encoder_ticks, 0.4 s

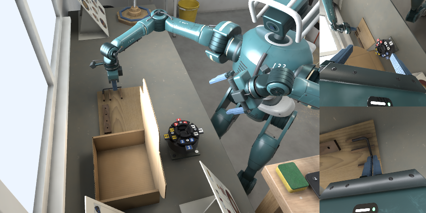R joints 110 79 -118 80 -84 82 35, 424 -547 41, 0 1 -100, -58 -82 0, 5. L joints 121 39 -94 110 -46 55 68, 379 -12 297, 0 -71 -71, 0 71 -71, 110. Torso joints 316. Base. Camera 985 250 878, -52 -47 -71, -68 74 2
3298,2943,702,2960,1088,2983,2450,5,3423,2497,983,3299,1521,2669,2816,110,316,0,0,2048

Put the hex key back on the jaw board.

3294,2943,702,2962,1088,2977,2451,0,3422,2497,983,3299,1521,2669,2816,110,316,0,0,2048
